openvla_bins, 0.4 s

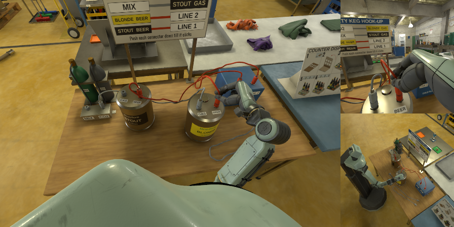R 211 -84 656, -53 -7 84, 39 -90 17, 0, tips 20 44 148, 31 56 148, 6 60 150, -13 49 71. Base. Head 49 54. Camera 798, 0 -59 -81

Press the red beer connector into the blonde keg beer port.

131 132 135 128 128 128 0 128 128 128 128 128 128 128 128 128 128 130 126 128 128 128 128 128
